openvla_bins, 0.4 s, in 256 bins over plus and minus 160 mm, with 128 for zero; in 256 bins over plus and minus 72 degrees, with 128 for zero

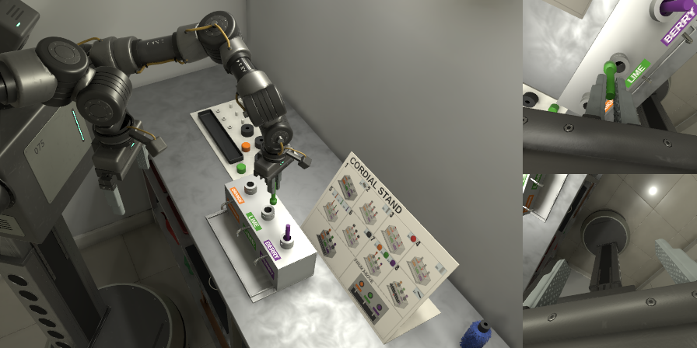R -248 21 897, 0 69 72, -21 70 -68, 110. L 33 35 1276, 0 70 72, -65 55 -53, 11. Base. Camera 1171, 0 -69 -72

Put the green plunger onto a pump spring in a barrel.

128 128 128 128 128 128 255 119 136 126 128 128 128 0 128 128 128
